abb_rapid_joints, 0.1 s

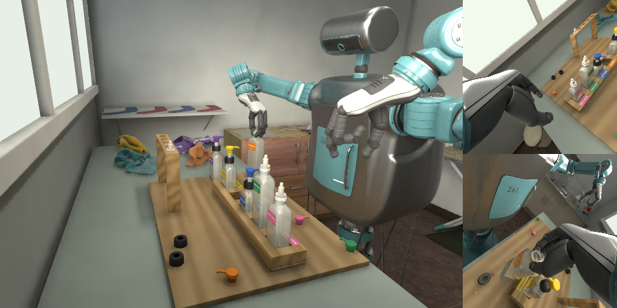R joints 117 65 -95 127 127 -66 -39, 335 -169 233, 0 -1 -100, -13 99 -1, 18, tips 15 29 124, 24 63 125, 6 61 125. L joints 88 91 -48 120 107 -79 20, 386 347 312, -6 -20 -98, -95 30 0, 25, tips 15 -19 124, 15 -74 125, 7 -44 74. Torso joints 298. Base. Camera 749 745 447, -32 -90 -28, -94 33 2
T_ROB_R: MoveAbsJ [117.3,65.1,-94.7,127.4,126.7,-65.7,-38.8], vmax, fine, tool0;
T_ROB_R: g_MoveTo 17.7;
T_ROB_R: Set_thumb [14.9,29.2,123.9];
T_ROB_R: Set_index [23.8,63.2,125.3];
T_ROB_R: Set_middle [5.9,60.6,124.5];
T_ROB_L: MoveAbsJ [88.4,91.2,-48.2,120.3,107.5,-78.9,20.0], vmax, fine, tool0;
T_ROB_L: g_MoveTo 25.4;
T_ROB_L: Set_thumb [14.8,-18.7,124.1];
T_ROB_L: Set_index [14.9,-74.4,125.2];
T_ROB_L: Set_middle [6.6,-43.7,74.2];
Set_torso [297.5];
Set_base [0.0,0.0,0.0];

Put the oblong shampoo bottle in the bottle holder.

T_ROB_R: MoveAbsJ [120.3,56.3,-95.2,127.0,123.9,-59.4,-26.5], vmax, fine, tool0;
T_ROB_R: g_MoveTo 2.7;
T_ROB_R: Set_thumb [17.2,48.1,117.9];
T_ROB_R: Set_index [22.1,53.8,122.4];
T_ROB_R: Set_middle [5.5,52.4,120.8];
T_ROB_L: MoveAbsJ [88.3,91.2,-48.2,120.3,107.5,-78.8,19.9], vmax, fine, tool0;
T_ROB_L: g_MoveTo 25.1;
T_ROB_L: Set_thumb [14.6,-18.5,124.1];
T_ROB_L: Set_index [14.8,-74.3,124.9];
T_ROB_L: Set_middle [6.6,-43.9,73.6];
Set_base [0.0,0.1,0.0];
